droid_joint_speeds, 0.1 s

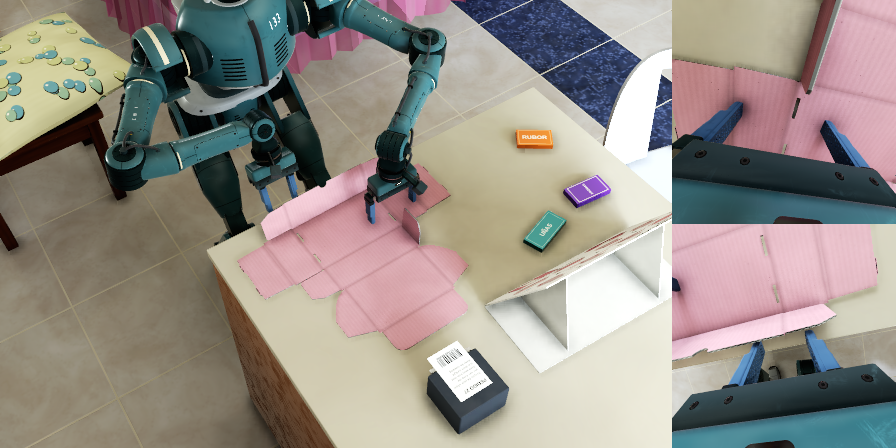R joints 89 38 -95 126 -112 85 -91, 398 -103 60, 30 1 -95, 2 -100 0, 58. L joints 84 28 -93 81 85 -83 55, 525 126 15, 1 0 -100, 3 -100 0, 109. Torso joints 263. Base. Camera 1572 -580 1536, -55 29 -78, 52 86 -5

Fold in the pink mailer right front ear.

[-0.18, 0.58, -0.24, 0.34, -0.61, -0.23, -0.10, 0.48, 0.00, 0.00, 0.00, 0.00, 0.00, 0.00, 0.00, 0.00, 0.000, 0.000, 0.000, 0.00]
